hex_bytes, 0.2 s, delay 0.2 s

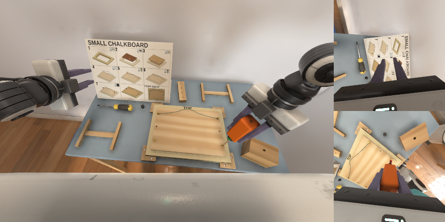R 238 394 168, -18 98 -9, 42 0 -91, 42. L -295 318 362, 1 52 85, 1 -85 52, 30. Base. Head 0 57. Camera 569, 0 84 55, 100 0 0

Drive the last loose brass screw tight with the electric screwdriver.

803800809800800800C05800800800800800800C4D800800800800800
